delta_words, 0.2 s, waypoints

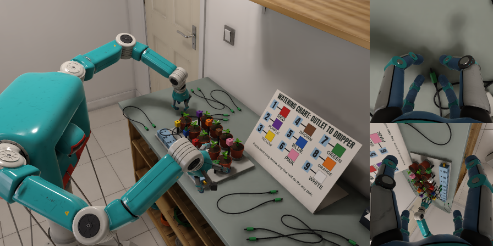R 61 754 796, 29 76 58, -94 12 31, 126, tips 0 -73 123, 72 0 123, 0 72 123, -72 0 123. L -17 963 1476, 7 94 33, 82 -24 52, 40, tips 0 27 123, 26 0 123, 0 -27 123, -27 0 123. Base. Camera 1003, 0 59 81, 100 0 0

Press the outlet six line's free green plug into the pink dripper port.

R right 0t500500500i500500500m500500500r500500500 L right 0 close 1t500500500i500500500m500500500r499500500 B500500500
